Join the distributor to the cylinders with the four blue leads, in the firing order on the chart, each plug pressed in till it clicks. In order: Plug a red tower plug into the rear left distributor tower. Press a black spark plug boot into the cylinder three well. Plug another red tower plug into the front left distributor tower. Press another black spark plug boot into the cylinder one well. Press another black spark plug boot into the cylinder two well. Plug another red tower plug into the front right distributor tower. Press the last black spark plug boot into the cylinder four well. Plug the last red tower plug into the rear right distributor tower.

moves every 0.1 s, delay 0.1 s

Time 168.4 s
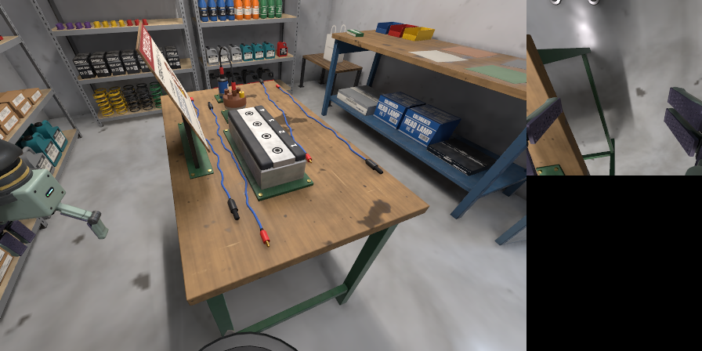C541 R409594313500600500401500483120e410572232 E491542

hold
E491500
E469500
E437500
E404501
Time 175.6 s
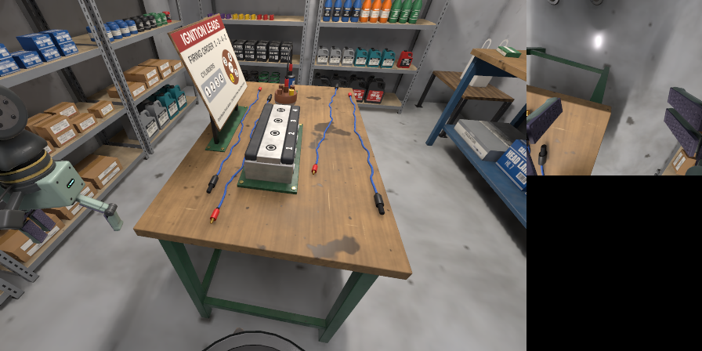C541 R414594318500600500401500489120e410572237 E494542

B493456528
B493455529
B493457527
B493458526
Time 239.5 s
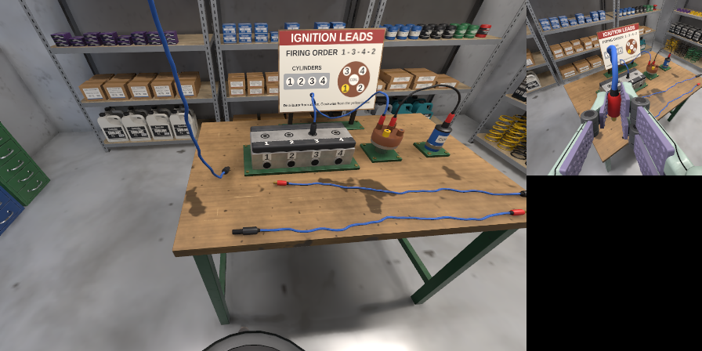C541 R446488314544544579588500452015e415547238 E494542

B501474500
B501471500
B501467500
B502465500
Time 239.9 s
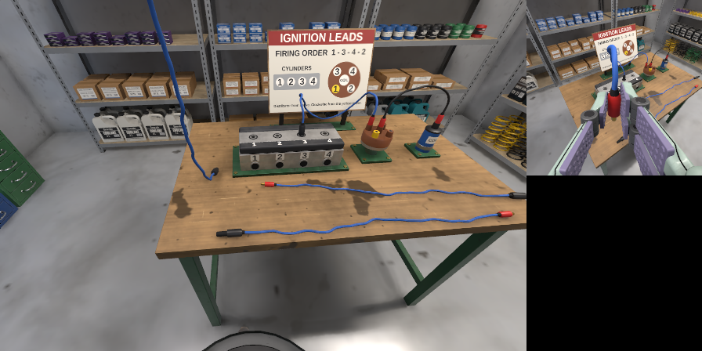C541 R446488314544544579588500452015e415547238 E494542

B503463500
B503461500
B502459500
B502458500
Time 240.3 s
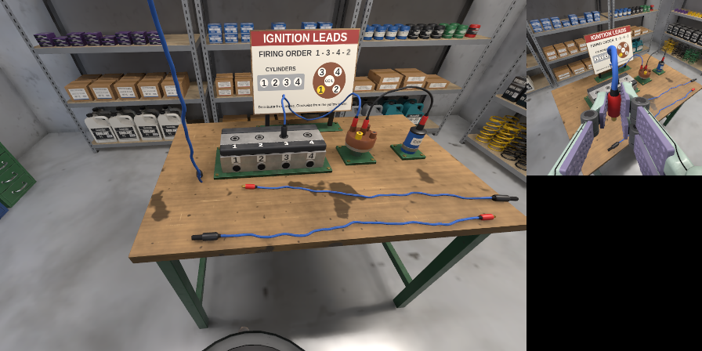C541 R446488314544544579588500452015e414547238 E494542

B503456500
B503457500
B503458500
B502459500
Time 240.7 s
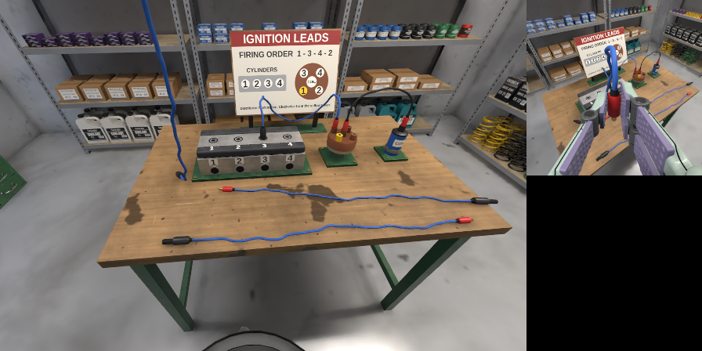C541 R446488314543544579588500452015e414547238 E494542

B502460500
B502462499
B503464499
B503466500
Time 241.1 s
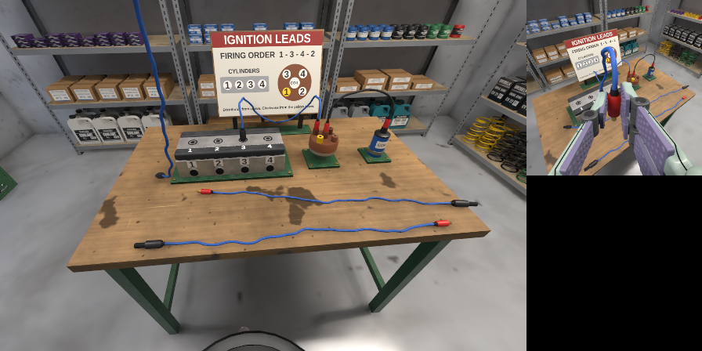C541 R446488314543544579588500452015e414547238 E494542

B502471501
B501475500
B501478500
B501482500
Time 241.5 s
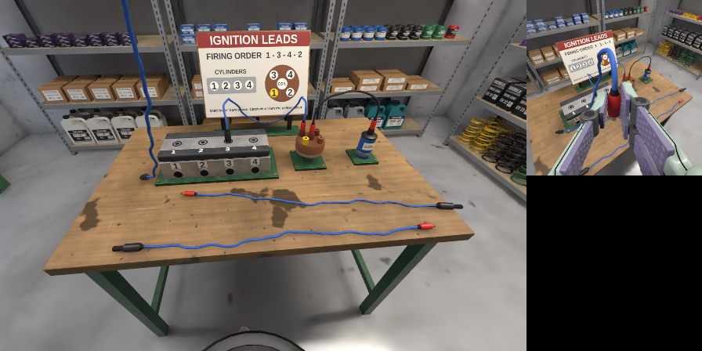C541 R446488314543544579588500452015e415547238 E494542

B501486500
B501491500
hold
hold
